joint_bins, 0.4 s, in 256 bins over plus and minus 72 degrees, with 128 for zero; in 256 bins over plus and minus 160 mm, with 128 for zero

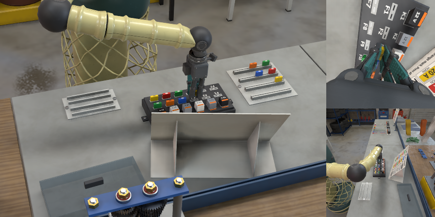R joints 101 33 72 101 98 76 -10, 746 -67 86, -1 0 -100, 96 -27 -1, 8. Torso joints 622. Base. Camera 1934 -1039 1336, -62 43 -66, 56 83 2

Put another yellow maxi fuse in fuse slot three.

128 128 128 128 128 128 128 1 128 128 128 128
